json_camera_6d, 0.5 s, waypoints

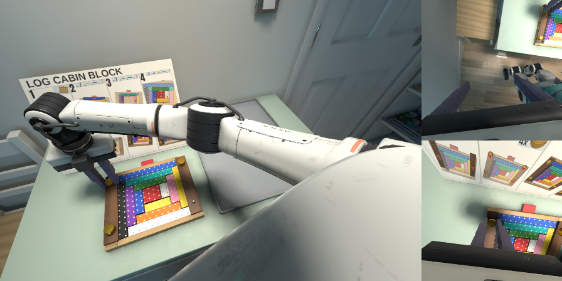R -300 120 539, 0 67 74, 94 -25 22, 24. L -439 256 61, 0 67 74, 82 -42 38, 128. Base. Head -34 48. Camera 524, 0 -67 -74
{"right": {"position": [-0.300, 0.120, 0.539], "rotation": [-0.338, -0.700, 0.629, 0.941, -0.253, 0.224], "gripper": 0.024}, "left": {"position": [-0.439, 0.256, 0.061], "rotation": [-0.566, -0.613, 0.551, 0.824, -0.421, 0.379], "gripper": 0.128}, "base": [0.000, 0.000, 0.000], "head": [-0.600, 0.837]}

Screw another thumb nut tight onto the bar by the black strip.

{"right": {"position": [-0.300, 0.121, 0.539], "rotation": [0.218, -0.726, 0.652, 0.976, 0.160, -0.148], "gripper": 0.000}, "left": {"position": [-0.439, 0.256, 0.062], "rotation": [-0.566, -0.613, 0.551, 0.824, -0.421, 0.379], "gripper": 0.128}, "base": [0.000, 0.000, 0.000], "head": [-0.598, 0.837]}
